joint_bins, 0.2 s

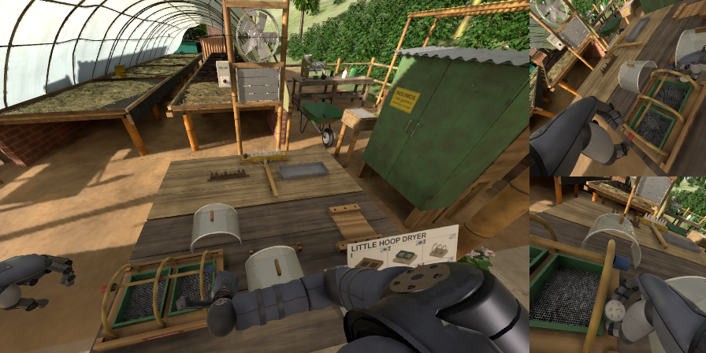R joints 22 18 -75 104 -16 -90 113, 413 -9 71, 18 23 -96, 84 -54 3, 32, tips 13 21 124, 24 69 125, 7 69 125, -10 43 56, -22 42 51. L joints 40 73 -37 114 88 -63 -13, 480 300 332, 0 0 -100, -71 71 0, 29, tips 14 -25 124, 24 -68 125, 7 -69 125, -10 -40 66, -22 -39 60. Torso joints 912. Base. Head -28 38. Camera 126 -41 775, 69 -37 -62, -48 -88 0

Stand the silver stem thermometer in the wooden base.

128 128 128 128 128 128 128 49 127 115 132 129 135 130 128 135 130 128 128 128 128 128 128 128 128 128 128 128 128 128 77 128 128 128 128 128 128 128 128 128 128 128 128 128 128 128 128 128 128 128 128 128
